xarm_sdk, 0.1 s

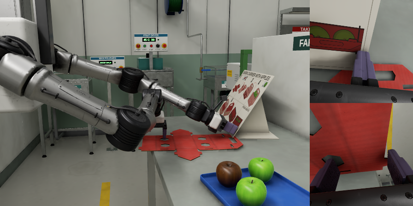R 476 113 873, 3 26 -96, -99 11 0, 88. L 812 68 892, 87 -22 -45, -25 -97 0, 0. Base. Camera 336 -967 1209, 14 97 -18, 99 -14 -2
right.set_servo_cartesian([475.5, 113.3, 872.6, 179.9, 15.3, -96.5])
right.set_gripper_position(796)
left.set_servo_cartesian([812.4, 67.8, 892.3, -179.6, -63.3, -14.7])
left.set_gripper_position(0)
base.move(0.0, 0.0, 0.0)

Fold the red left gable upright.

right.set_servo_cartesian([475.4, 117.8, 864.9, 179.9, 15.3, -97.0])
left.set_servo_cartesian([812.8, 68.4, 891.6, -179.8, -63.3, -14.6])
base.move(0.0, 0.1, 0.0)
